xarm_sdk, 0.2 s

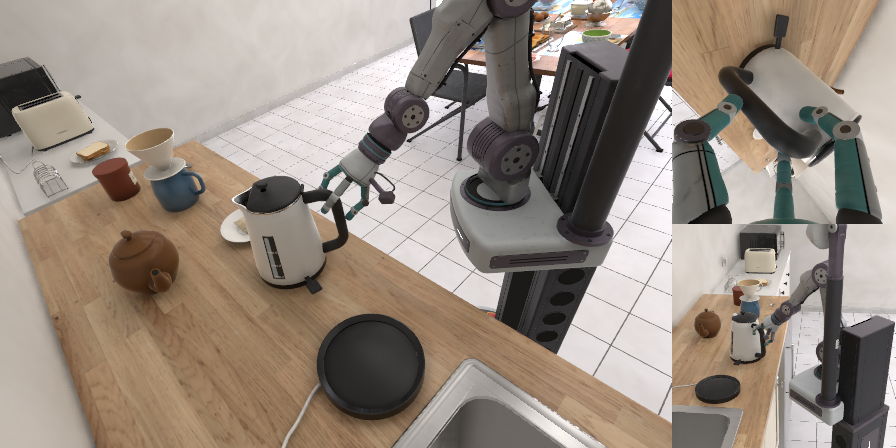R 410 93 156, 69 18 -70, 69 12 71, 53, tips 0 -51 123, 21 12 124, -20 12 123. Camera 315 677 597, 12 -76 -64, -99 -4 -14
arm.set_servo_cartesian([410.2, 93.0, 156.2, 134.6, -2.5, 102.2])
arm.set_gripper_position(377)
arm.move_thumb(0.0, -51.2, 123.3)
arm.move_index(21.4, 12.4, 123.6)
arm.move_middle(-20.4, 11.8, 123.1)

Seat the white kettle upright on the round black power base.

arm.set_servo_cartesian([410.3, 93.1, 156.2, 134.6, -2.4, 102.1])
arm.set_gripper_position(334)
arm.move_index(16.4, 9.4, 123.6)
arm.move_middle(-16.4, 9.8, 123.1)
